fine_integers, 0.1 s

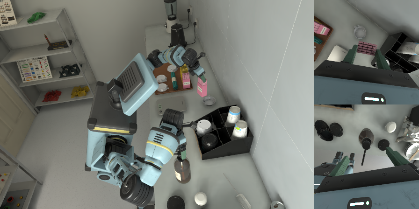R 376 -280 308, 0 -1 -100, 35 -94 1, 110. L 597 209 311, 36 14 -92, 37 -93 0, 53. Base. Camera 368 -860 1165, -6 72 -69, 99 -7 -15
37636,-27994,30850,30829,5557,-26,10959,59661,20906,31122,-29578,-5728,-5919,5321,0,0,0

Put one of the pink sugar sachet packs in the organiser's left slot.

37666,-28009,30836,30835,5556,-30,10959,60892,14680,31314,-29963,-4339,-6265,5114,-8,11,0
